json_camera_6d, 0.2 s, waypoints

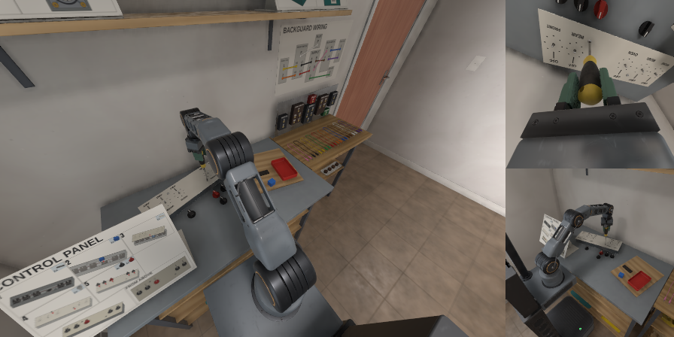R -242 -62 788, -3 70 71, -23 69 -69, 32. Base. Camera 751, 0 -71 -71
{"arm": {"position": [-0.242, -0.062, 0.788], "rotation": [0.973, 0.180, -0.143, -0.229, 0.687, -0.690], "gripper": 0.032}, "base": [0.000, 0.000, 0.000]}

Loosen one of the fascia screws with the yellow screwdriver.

{"arm": {"position": [-0.242, -0.060, 0.791], "rotation": [0.949, -0.209, 0.235, 0.314, 0.676, -0.667], "gripper": 0.023}, "base": [0.000, 0.000, 0.000]}
